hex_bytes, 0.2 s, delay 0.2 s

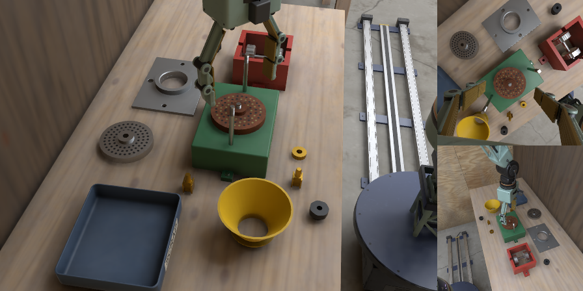R 48 576 737, 2 100 0, 83 -2 55, 138. Camera 1555, 1 72 70, 100 -1 0

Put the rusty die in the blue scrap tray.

7FC80180580080080036B
